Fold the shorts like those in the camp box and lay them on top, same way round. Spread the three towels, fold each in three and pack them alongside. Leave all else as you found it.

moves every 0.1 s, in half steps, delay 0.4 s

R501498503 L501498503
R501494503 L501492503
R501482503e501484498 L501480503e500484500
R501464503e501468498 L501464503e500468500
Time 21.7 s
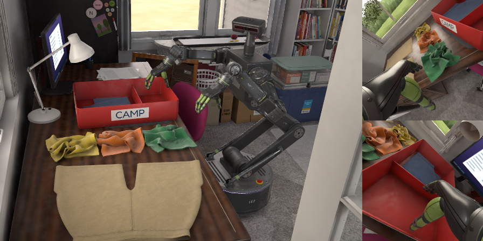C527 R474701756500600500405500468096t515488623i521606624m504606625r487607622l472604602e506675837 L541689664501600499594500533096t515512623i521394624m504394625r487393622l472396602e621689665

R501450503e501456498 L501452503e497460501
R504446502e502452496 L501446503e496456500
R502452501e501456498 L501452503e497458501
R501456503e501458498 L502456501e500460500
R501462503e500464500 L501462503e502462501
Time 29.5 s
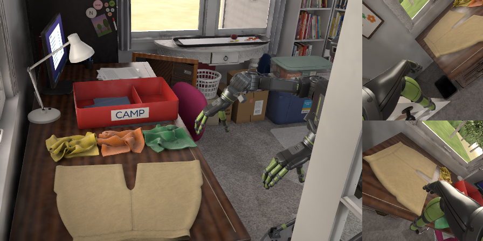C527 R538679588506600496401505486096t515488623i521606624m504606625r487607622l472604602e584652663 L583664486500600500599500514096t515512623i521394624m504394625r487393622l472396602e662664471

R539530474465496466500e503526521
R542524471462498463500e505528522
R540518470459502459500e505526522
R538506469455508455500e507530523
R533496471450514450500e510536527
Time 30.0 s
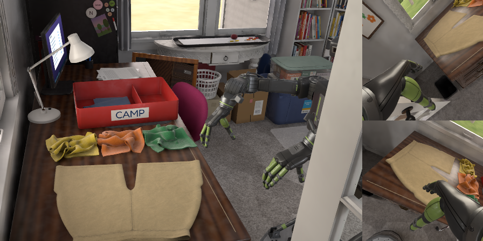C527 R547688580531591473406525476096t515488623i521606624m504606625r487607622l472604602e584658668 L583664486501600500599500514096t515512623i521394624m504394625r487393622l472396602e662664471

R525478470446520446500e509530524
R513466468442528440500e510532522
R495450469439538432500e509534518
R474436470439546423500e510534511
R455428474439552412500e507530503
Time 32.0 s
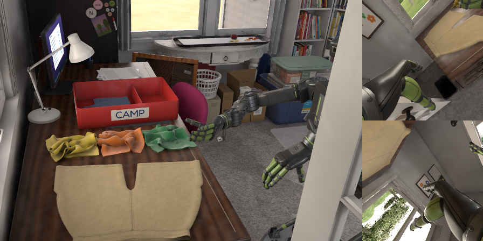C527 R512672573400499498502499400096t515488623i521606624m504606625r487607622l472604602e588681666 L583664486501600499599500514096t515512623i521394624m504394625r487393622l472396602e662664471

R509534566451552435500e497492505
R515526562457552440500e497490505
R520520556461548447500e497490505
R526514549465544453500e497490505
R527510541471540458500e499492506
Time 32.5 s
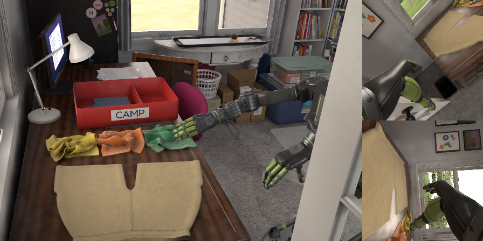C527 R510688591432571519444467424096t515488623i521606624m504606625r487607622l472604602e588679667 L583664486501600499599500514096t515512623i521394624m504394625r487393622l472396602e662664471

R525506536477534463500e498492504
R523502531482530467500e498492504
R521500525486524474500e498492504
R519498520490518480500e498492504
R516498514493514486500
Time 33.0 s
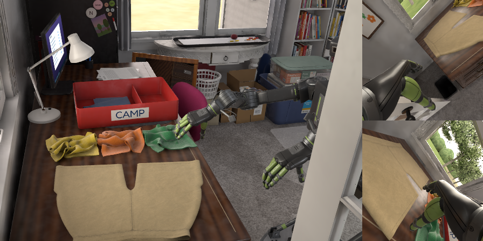C527 R518694603478597510408483466096t515488623i521606624m504606625r487607622l472604602e588677669 L583664486500600499599500514096t515512623i521394624m504394625r487393622l472396602e662664471

R509498509495510491500
hold
hold
hold
hold
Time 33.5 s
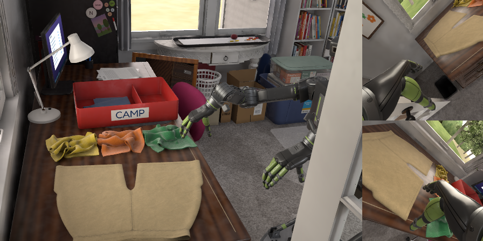C527 R523695608498600501401499484096t515488623i521606624m504606625r487607622l472604602e587676670 L583664486500600499599500514096t515512623i521394624m504394625r487393622l472396602e662664471

hold
R503496503
hold
R503496503
R503496503
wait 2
R501502503t500506501i500494501m500493500r500493500l500495503 L487500505t500494501i500506501m500507500r500507500l500505503
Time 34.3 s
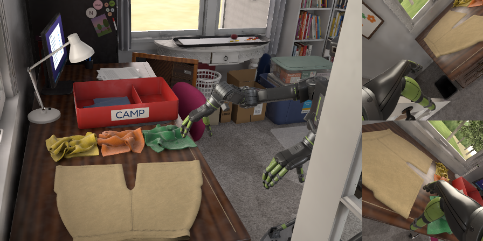C527 R524695608500600500401500486096t515488623i521606624m504606625r487607622l472604602e587676670 L583664486501600499599500514096t515512623i521394624m504394625r487393622l472396602e662664471

R501504503t500512501i500488501m500488500r500488500l500491505 L469506510t500489501i500512501m500512500r500512500l500509505
R501510503t500513501i500486501m500488500r500488500 L451512515t500487501i500514501m500512500r500512500
R502512501t500513500i500488500m500488500r500488500l501490504 L437518517t500487500i500512500m500512500r500512500l501510504
R502516501t500512500i500489500m500488500r500488500l501490503 L422524521t500488500i500511500m500512500r500512500l501510503
R502520501t500512500i500489500m500488500r500488500l501491502 L412532523t500487500i500511500m500512500r500512500l500509502
R503522503t500506500i500496500m500495500r500495500l500493501 L409538524t500495500i500501500m500501500r500506500l500506501
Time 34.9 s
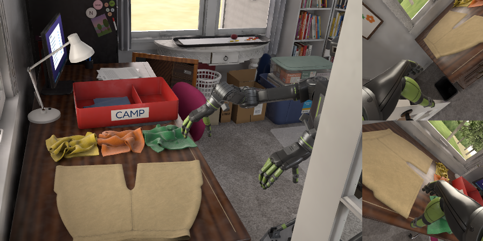C527 R524696608500600500401500486081t515499624i521594626m504596625r488596622l472597606e588677671 L577666487501600500599499514082t515502624i521406626m504404625r488404622l472403606e655666473

R503522503t500504500i500496500m500495500r500495500l500495500 L410542522t501484499i500507500m500503500r500505500l500505500
R503524503t500503500m500499500 L416546520t500498500i500502500l500504500
R502524501t501514498i500492499m500496499l500498500 L419550518t501485498i500511499m500507499
R502524501t500506500i500497500m500498500 L422554517t499504500i500501500m500504500
R502526501t501517497i500491499m500493499 L424556516i500499500
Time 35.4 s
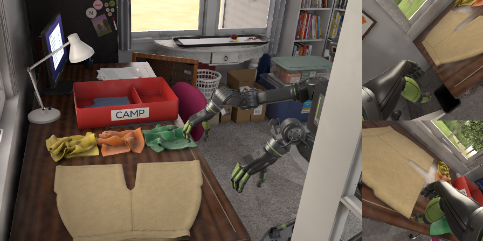C527 R524702608500600500401500486055t515512624i521582626m504583625r488583622l473584609e589680671 L554675492501600500599499514055t515486624i521417626m504415625r488418622l473416609e637670481

R501528503t499493501i500503501m500500501 L429558515t499508501
R501526503i500504500m500501500 L432560513
R503528503 L436562510
R503528503i500502500 L439566509
R501528503 L443572509
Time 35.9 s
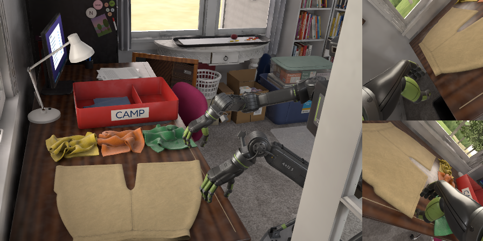C527 R524709608500600500401500486034t516526623i521574625m504577625r488580622l473582609e590684672 L532691497501600500599499513048t515484624i521421625m504421625r488420622l472418609e624674492

R502530501 L448578507
R502528501 L458574505
R502522501 L468562503
R504516502 L477546502
R504510502 L486532502499498502500
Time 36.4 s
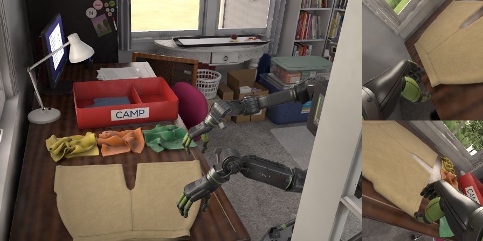C527 R524718608500600501401500486050t515514625i521579626m504579625r488580622l473582609e592688672 L516710499501600500599499513050t515486624i521421625m504421625r488420622l472418609e613675505

R502504501 L495516502
hold
R502498501
hold
hold
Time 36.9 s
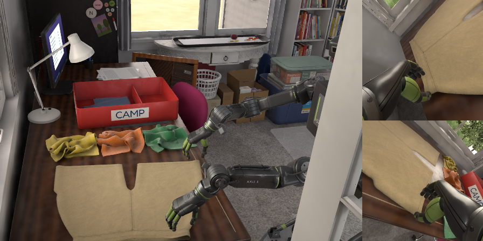C527 R524722608500600500401500486050t515514625i521579626m504579625r488580622l473582609e593690672 L509722499501600500599499514050t515486624i521421625m504421625r488420622l472418609e608674515

hold
L504496502
L505494503
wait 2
L504496502
hold
R502500501 L504498502
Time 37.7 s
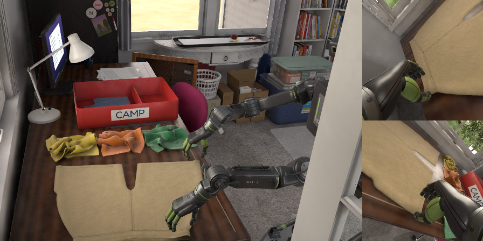C527 R524722608500600501401500486050t515514625i521579626m504579625r488580622l473582609e593690672 L509722499500600500599500514050t515486624i521421625m504421625r488420622l472418609e608674514

R502506501 L504504502
R502512501e501500503 L503512503
R502520501 L503520503
R500524500 L503524503
R502528501 L503526503
R502526501 L503524503
R502520501 L504518502
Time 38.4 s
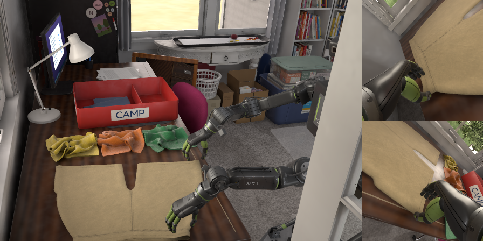C527 R524725608500600500401500486050t515514625i521579626m504579625r488580622l473582609e593690672 L509725499500600500599500514050t515486624i521421625m504421625r488420622l472418609e608675515

R502512501 L504510502
R502504501
hold
Lm500499500
hold
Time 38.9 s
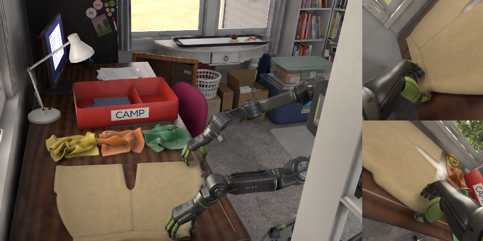C527 R524731608500600501401500486050t515514625i521579626m504579625r488580622l473582609e595693672 L509731499500600500599500514049t515486624i521421625m504421625r488420622l472418609e607675518

hold
R502502501 Li500499500
R502504501 L504500502
hold
Lm500498501
hold
R502502501
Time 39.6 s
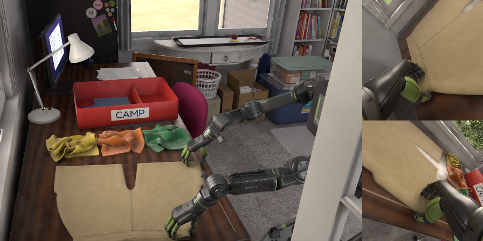C527 R524732608500600500401500486050t515514625i521579626m504579625r488580622l473582609e595693672 L509731499500600500599500514050t515486625i521421625m504421625r488420622l472418609e607675518

Rt500505500i500495500m500496501r500495500l500496500 Lt500496500i500501500m500501500r500507500l500506500
Lt501482497i500509499m500505499
Rt500504500i500498500m500499500r500494500l500494500 Lt503468492i500516497m500508498
Rt501517497i500491499m500495499r500495500l500494500 Lt503464489i500521496m500511498r500504500l500504500
Rt503530492i500484497m500492498r500495500 Lt503473490i499518496m500511498r500505500l500506500
Rt504535487i499479495m500489497r500496500l500496500 Lt501486494i499512497m500510498r500508500l500508500
Rt503526489i499481495m500489498r500495500l500495500 Lt501490496i499513497m500509499r500508500l500508500
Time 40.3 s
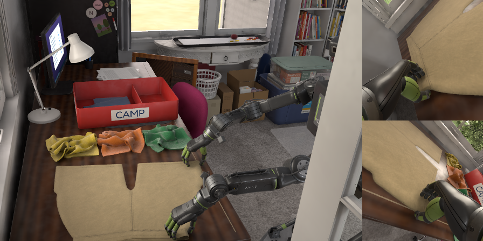C527 R524732608499600500401499486043t515518625i521576626m504577626r488576622l473578609e595693672 L509731499500600500599500514037t515477624i521425625m504424625r488426622l472424609e606675518

Rt501514494i499487496m500490498r500493500l500493500 Lt501489495i500514496m500508499r500507500l500506500
Rt500507498i500490497m500493499r500493500l500493500 Lt501488495i500514496m500508499r500505500l500505500
Rt498479509i501507503m500504503r500496500l500497500 Lt501489496i500513496r500504500l500504500
Rt499489506i501501501m500503502r500496500l500496500 Lt501486494i499516495m500508498r500504500l500504500
Rt498484507i500505502m500503502 Lt502484492i499517494m501508497
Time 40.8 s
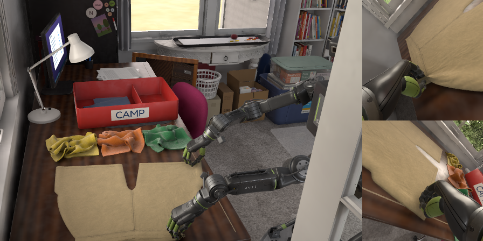C527 R524732608500600501401500486000t518551615i520559622m504565623r488569622l472570609e595694672 L509731499500600500599500514001t517453618i520438624m504436623r488435622l472433609e606675518

Rt499493503i500500501m500498501 Lm501509497r500503500l500503500
Lt501486493i500516494r500503500
Rt500498501i500502501m500502501r500498500l500498500 Lt501488495i500515495m500507498
Rt501513496i500495498m500498499r500497500 Lt500490496i499514496l501501500
Rt503525490i500489496m500495498l500498500 Lt501483492i499518494m500508497
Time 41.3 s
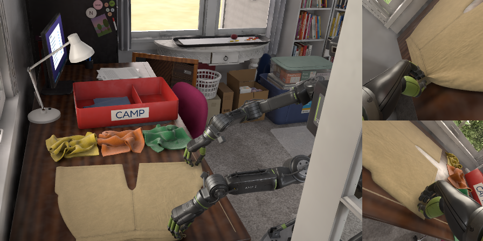C527 R524732608500600500401500486009t516538623i521561624m504563624r488562622l472563609e595693672 L509731499500600500599500514000t517453619i521438625m504439624r488441622l472439609e606675518

Rt504531485i499484494m500492497 Lt501481490i499519492m500510496r500501500l500502500
Rr500499500l500499500 Lt502480489i499520492
Rm500495498r500498500l500498500 Lm500510496r500502500l500502500
Rt500487506i501502502m500503503r500497500l500497500
Rt500490506i501499502m500500503r500494500l500494500 L505500503500500500500t502479489
Rt500492505m500499502l500494500 Li499521492m501510496
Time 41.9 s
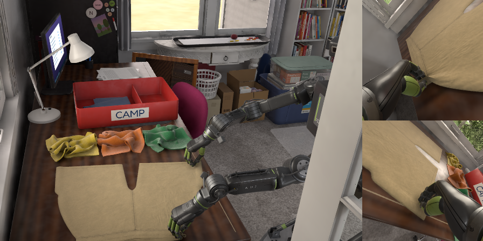C527 R524732608500600500401500486000t515551619i520558624m504557623r488558622l472560609e595693672 L509731499500600500599500514000t518453620i522439625m504440625r488444622l472442609e606675518

Rt500500502i500496501m500496501r500494500l500494500
Rt500503501i500495500m500495500r500494500l501494500 Lm500511496r500501500l500501500
Rt500504500i500494499m500495500
R502500501i500493499m500494500 Lt501478488i497522491
R502490501499500502500i500493498m500494500 Lm501511495r500501500l500501500
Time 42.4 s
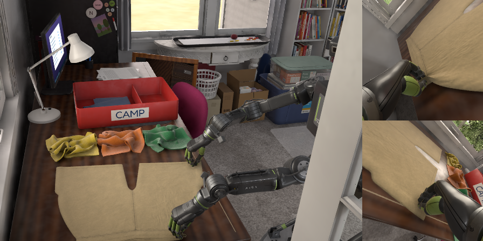C527 R524732608500600500401500486000t515543624i521556626m504556625r488552622l472553610e595693672 L509731499500600500599500514000t518453620i523439626m505440625r488445622l473443609e607675518

R502480501498500504500t501493499i500506499m500508500r500510500l500509500
R500480500498500504500t501482499i500516500m500521499r500523500l499524500
R498486499498500504500t501469499i501531500m499529499r499534501l499532500
R497494497t500471500i499522501m500526500r500524500l500523501
Ri499517500l501514499
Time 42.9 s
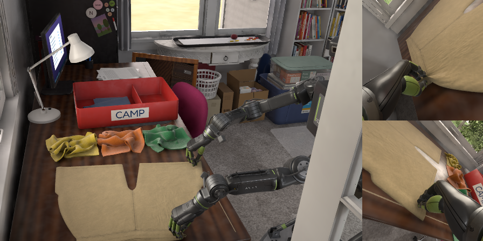C527 R524731608499600500401499486000t514543625i522552626m504550626r488547622l473549610e595693672 L509731499500600500599500514000t519454620i525440626m504441625r488447622l472445609e607675518

Ri499507499r501507499l501508499
R500500500
hold
R502500501
hold
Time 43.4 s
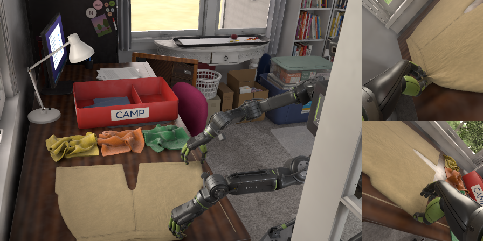C527 R523729607497600499401497486058t515510625i521583626m504583626r487581622l472583610e595693672 L509731499500600500599500514000t519454620i525440626m505441625r488447622l472445609e607675518

R502500501
R502502501
hold
R501500503
R501500503
hold
R502500501
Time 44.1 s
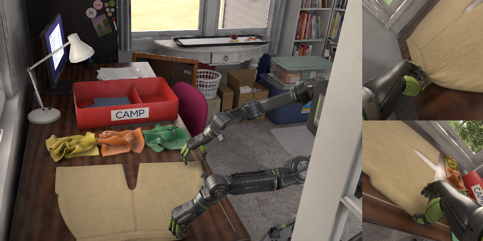C527 R523729607497600499401497486060t515509625i521584625m504584626r488584622l472587609e595693672 L509731499500600500599500514000t519453620i525440626m505441625r488447622l472445609e607675518

R502500501
R502500501
R502500501
R502502501
R500506500
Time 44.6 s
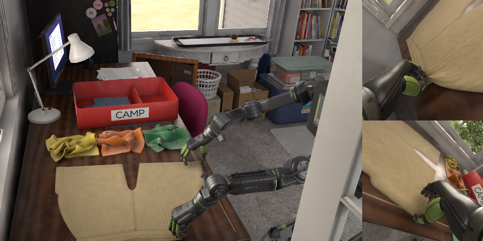C527 R523730608497600499401497486060t515509625i521584625m504584626r488584622l472587609e595693672 L509731499500600500599500514000t519453620i525440626m505441625r488447622l472445609e607675518

R500508500
R502508501
R502506501
hold
Rm500501500
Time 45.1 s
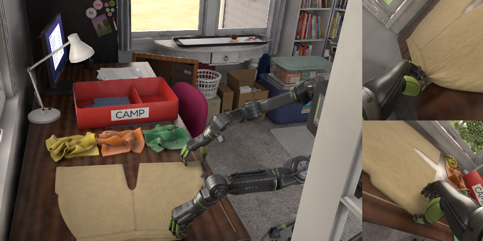C527 R523731608497600499401497486060t515509625i521584625m504584626r488584622l472587609e595694672 L509731499500600500599500514000t519453620i525440626m505441625r488447622l472445609e607675518

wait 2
Rt500504500i500498500m500499500r500494500l500494500
Rt501518498i500491499m500495499
Rt502532494i500484498m500491498
Rt503539490i500480497m500488498r500496500l500497500
Rt503530490i500482497m500487498r500493500l500493500
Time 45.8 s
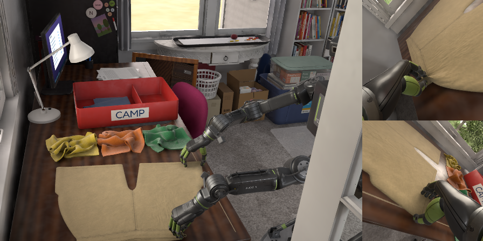C527 R523732607497600499401497486060t515509624i521584625m504584625r488584622l472587609e595694672 L509731499500600500599500514000t519453620i525440626m505441625r488447622l472445609e606675518

Rt501515495i500486497m500488499r500490500l500490500
Rt500499502i500492499r500489500l500489500
Rt499493504i500496500m500495500r500491500l500491500
Rt499491505i500498501m500497501r500493500l500493500
R504502502t500500501i499494499m500496500r500495500
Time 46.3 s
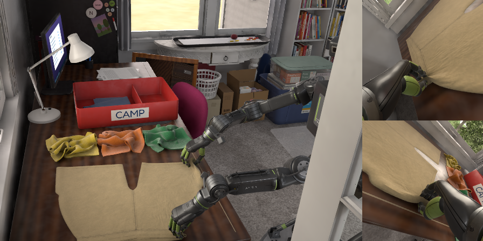C527 R522732607497600499401497486008t517546616i521566623m504572623r488576622l472578609e595694672 L509731499500600500599500514000t519454620i525440626m505441625r488447622l472445609e607675518

Rt501514495i499489497m501492499l500497500
Rt502520491i499486496m501491498r500497499l500497500
Rt502519491i500487496m500491498r500497500
Rt503519490i500485495m500492498r500497500l500497500
Rt503520490i500484494m500492498r500496500l500497500
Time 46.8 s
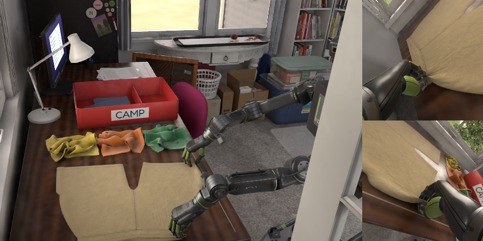C527 R523732607496600499401496486005t517542620i521560623m504564624r488563622l472564609e595694672 L509731499500600500599500514000t519454620i525440626m505441625r488447622l472445609e607675518

Ri499483494l500496500
Rt503521489m500492497r500497500
Ri498482493m500491497r500497500l501497500
Rt503522489
hold
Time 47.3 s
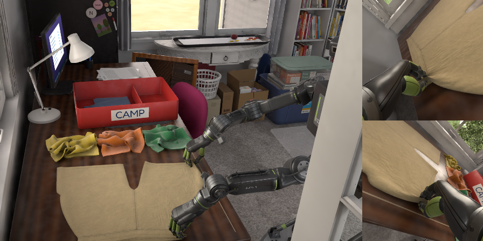C527 R523732607496600499401496486000t517545620i522560624m504559624r488558622l472560610e595694672 L509731499500600500599500514000t519454620i525440626m505441625r488447622l472445609e607675518

Rt503523488i499481493m501491497r500498500l500499500
hold
R503502503i499480492r500498499l500499500
R505498504t503524487i499480492m500490496r500498499l500498500 L505494503
R509492504 L509488504
R511484505i500479492 L513480506
R516478508501500498500t504525487r500498500 L519476507
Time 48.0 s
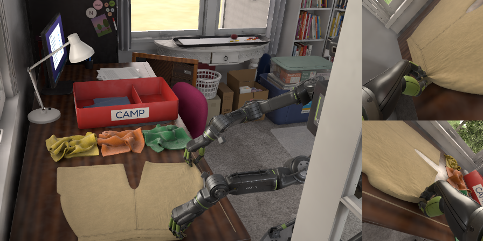C527 R523732607496600499401496486000t516545621i521559625m504557625r488554622l473556610e595694672 L509731499500600500599500514000t519453620i525440626m505441625r488447622l472445609e607675518

R523476508501500498500m501490495l500499500 L525478507
R529482509501500498500i499479491 L533486509t500477488e530522463
R535488510t504525486i499478491r500499500 L537490511e534520461
R538492513 L541492512r500501500l500501500e536524466
R544494514 L546494515i494522491m500511495e538526467
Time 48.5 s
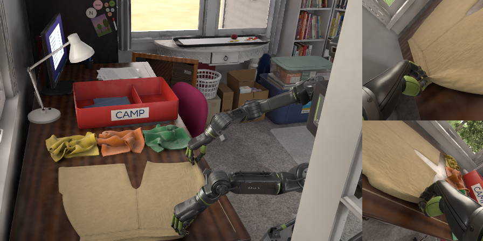C527 R526728608498600500401498486000t516545621i521559626m504556625r488552622l472554610e596694674 L512727500500600499599500514000t519454620i526440626m505442625r488447622l472445609e612681511

R550494516501500498500t502526486m500490496r500499500l500499500e511502529 L551494517
R555494519 L558496518t501477487
R561496522 L562496518i500524490
R567498522m501490495r500499500l500499500 L568496520
R571496522499500497500t502526485i493479491 L573496523
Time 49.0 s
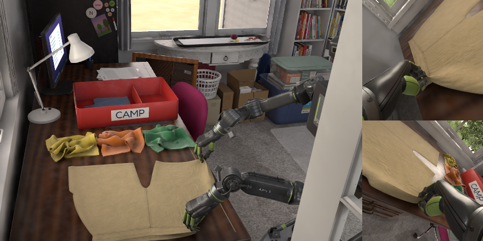C527 R537727611498600500401498486000t517546621i527557626m504555625r488551622l472553610e598695681 L524726504500600499599500514000t516453620i520439626m504443625r488448622l472446609e623687500

R577496525r500499500 L578496523t502476487i492518492r500501500l500501500
R582498527 L584496524i490515493
R588498530e529502538 L589496526m501511496
R588498528i497477490 L587496527i493518492
R580498526501500498500 L579498524i498520491m501512495r500501500l500501500
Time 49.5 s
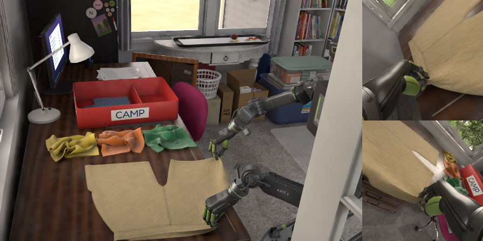C527 R553726616499600500401499486000t516547621i524558626m503555625r488550622l472552610e603697688 L540726509500600499599500514000t517453621i530446625m504443625r488448622l472446609e634692492

R567500522 L566498520i497521491
R550500516l500499500 L551498515t505477487i492517493m500513494
R533500511501500498500 L533498509i492515493r500501500
R516498508 L515498505t507477487i495518492l500501500
R505498504 Lt507476487m502514494
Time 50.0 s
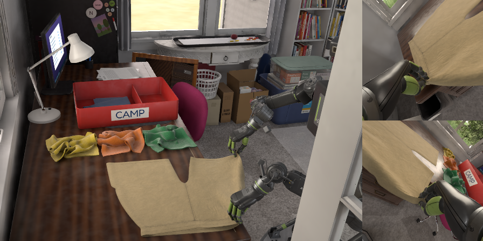C527 R576726623499600500401499486000t516547621i524558626m503555625r488549622l472552610e613699700 L564725516499600499599501514000t514451620i528447624m504442626r488449622l472448609e653692482

L500498500
Lr500501500
Lm500514493
hold
hold
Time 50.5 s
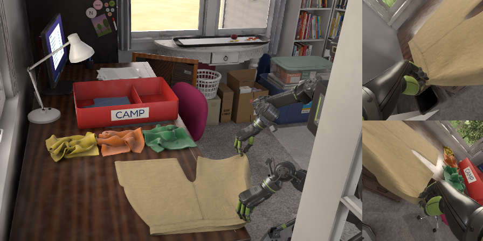C527 R580726625500600500401500486000t516547621i524558626m503555625r488549622l472551610e615700701 L568725517500600499599500514000t513451621i526447625m504442627r488450622l472449609e656692481

L500498500
hold
hold
L502496501
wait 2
R501488503 L502494501
R498476504 L502488501
R493464506 L499482502
R488452508500498500500 L497478503500498500500
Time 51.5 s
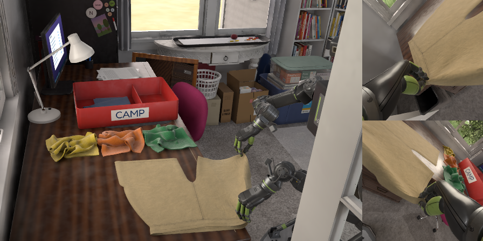C527 R580726625500600500401500486000t516547621i524558626m503555625r488549622l472551610e615700701 L568725517500600499599500514000t513451621i527447625m504442627r488451622l472449609e656692481

R483440508 L495472502
R478430505e465464490 L491466500
R472426503500498500500e461456489 L487462500500498500500
R469426501e460442495 L485460500
R465430499e461428498 L483460499
